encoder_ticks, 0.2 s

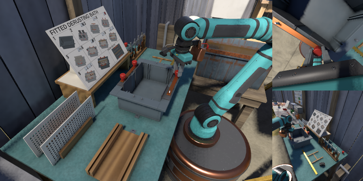R joints -42 -30 117 0 94 167, 271 190 154, 0 0 -100, 82 -57 0, 27. Base. Camera 84 910 639, 39 -65 -65, -86 -52 0
1568,1702,3374,2046,3115,3946,27,0,0,2048

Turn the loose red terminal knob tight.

1570,1702,3373,2046,3117,3959,0,0,0,2048
